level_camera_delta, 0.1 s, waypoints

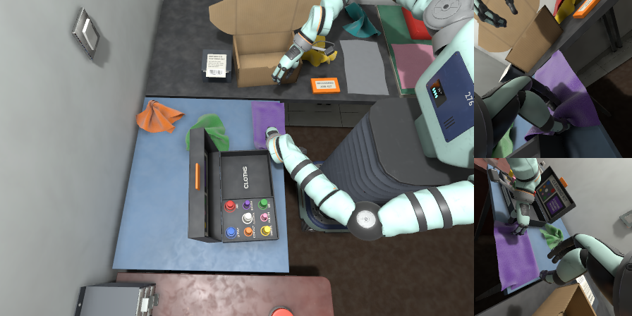R 172 708 596, -7 100 -5, -82 -8 -57, 26, tips 13 20 104, 17 59 105, 3 58 105. L 141 857 423, -1 100 4, 18 4 -98, 27, tips 13 -5 104, 18 -46 105, 3 -44 105. Base. Camera 870, 2 92 39, 100 -2 0

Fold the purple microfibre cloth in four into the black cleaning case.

R500501500500501500501t500500500i500501500m500500500 L500502500501500500493t501498500i500507499m500506500 B500500500
